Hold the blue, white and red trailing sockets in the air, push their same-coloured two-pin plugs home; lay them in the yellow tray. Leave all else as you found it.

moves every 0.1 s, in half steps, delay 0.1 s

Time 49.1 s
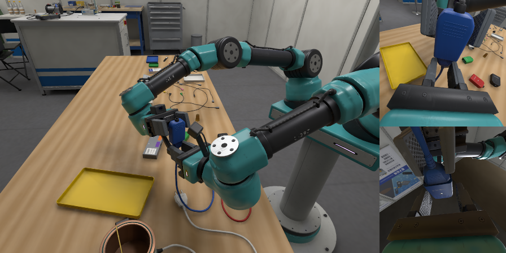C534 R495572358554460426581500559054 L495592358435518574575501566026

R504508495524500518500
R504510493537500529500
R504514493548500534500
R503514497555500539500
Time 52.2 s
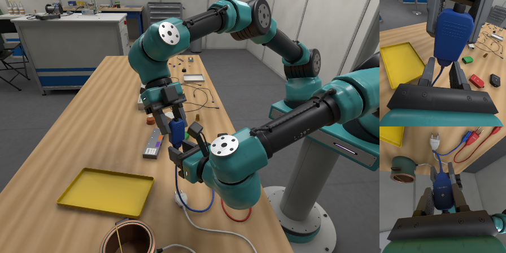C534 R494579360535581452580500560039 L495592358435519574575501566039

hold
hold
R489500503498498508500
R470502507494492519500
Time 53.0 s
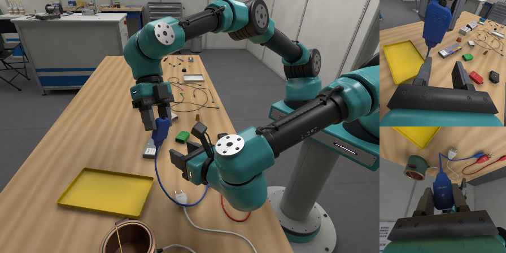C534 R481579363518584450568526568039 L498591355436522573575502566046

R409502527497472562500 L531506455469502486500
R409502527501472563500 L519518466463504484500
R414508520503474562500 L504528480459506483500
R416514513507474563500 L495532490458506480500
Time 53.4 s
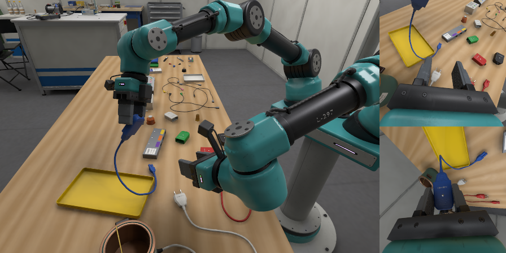C534 R459580369487585449529553580039 L503594346442550564578511561046

R426528495512474561500 L491536495458506480500
R436542477516474562500 L491534495458506480500
R442556465520476563500 L492534493459508478500
R447558462523478560500 L492532493459508478500
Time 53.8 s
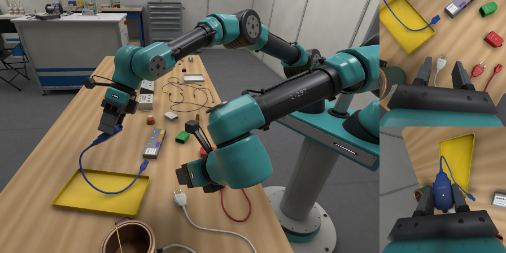C534 R446587367463579452493549587039 L502601344453572550582516554046

R450560459524478556500 L492534493461510479500
R455556463524482550500 L492530493464510480500
R460560466523486545500 L494530494467508479500
R467576473523488541500 L494528494465510478500
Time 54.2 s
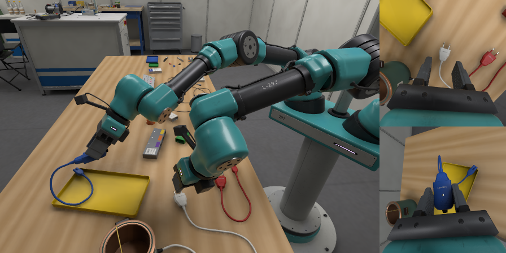C534 R435601358438567459462520590039 L501608342471591528589516542046

R474592477519490533500 L494530494466512476500
R482592484514492521500 L494528494468510477500
R489582490510494514500 L494524494471508480500
R494562494505498510500 L496518494476508482500
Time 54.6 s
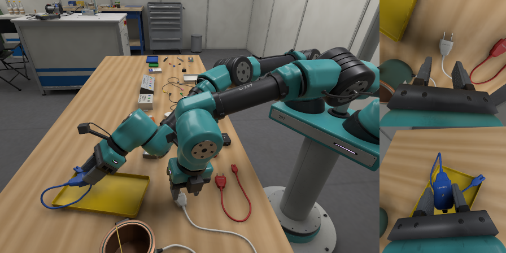C534 R431619355429559462455502589039 L499613340488599506594509532046

R494542498504500508500 L497516497483506486500
R496522499 L498510499490504493500
hold
hold
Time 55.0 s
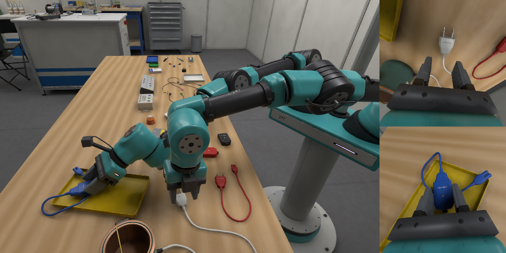C534 R430625354426557463455499589039 L499616339495600498596505529046

hold
hold
R502504501501500498516
hold
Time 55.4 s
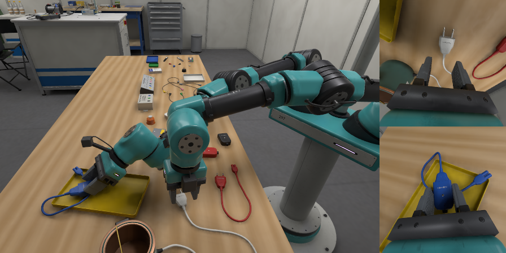C534 R430625354426557463455499589039 L499616340495600498596505529046

hold
hold
hold
hold
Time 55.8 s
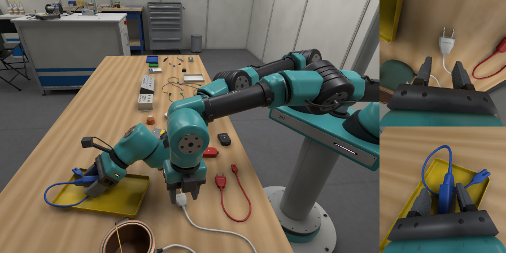C534 R430625354427557463455499589055 L499616340495600498596505529046

R500496500500500500460
R500492500500500500460
R500492500500500500460
R500494500500500500460
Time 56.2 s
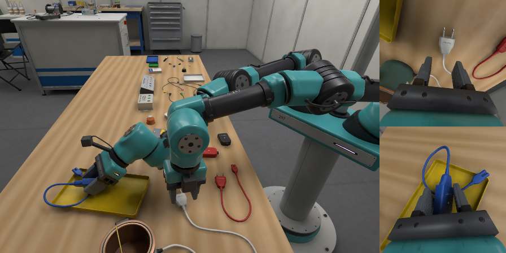C534 R430624354427557463455499589040 L499616340495600498596505529046

R500498500500500500490
R500500500500500500474
R500500500
hold
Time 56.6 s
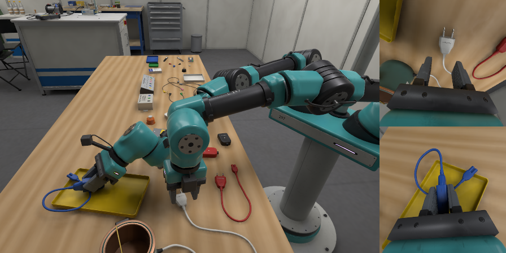C534 R430623354427557463455499589020 L499616340495600498596505529046

hold
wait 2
R502476501 L518498504501504498500
R506452502 L539494508501510498500
R510424503498500499500 L556490510501514498500
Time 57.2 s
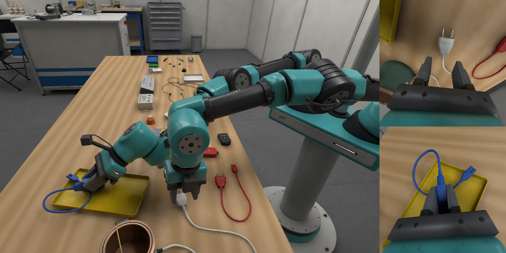C534 R430620354427557463455499589020 L502616340496600498596505526046

R511406504 L567492513501516498500
R513390504498500499500 L575490516501516498500
R516388501496500499500 L577490516501518496500
R518386495495502496500 L577490514501518496500
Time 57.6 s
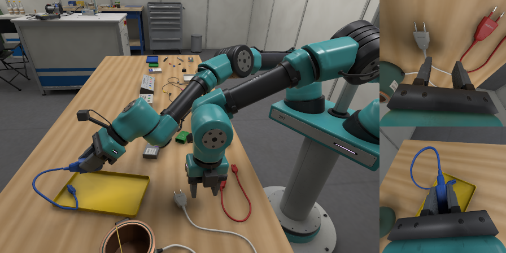C534 R432602355427557463455500589020 L514614343496600499599504516046

R523388486493506496500 L575490514501518496500
R535394469487508496500 L571492514501516496500
R544404455481510494500 L563494514501514498500
R550420443476512490500 L553492511501514498500
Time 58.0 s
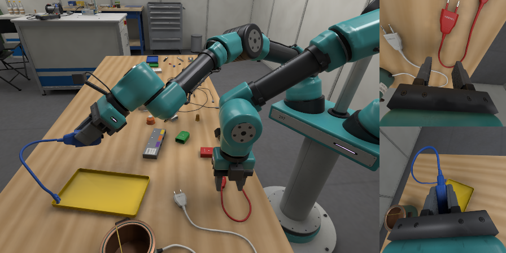C534 R439575350427556461459510591020 L533612347499600500600501501046

R552436437474512490500 L542494507501510498500
R549452438475512492500 L526498504501506498500
R540464448479510493500
R523482468487504496500 L502500501
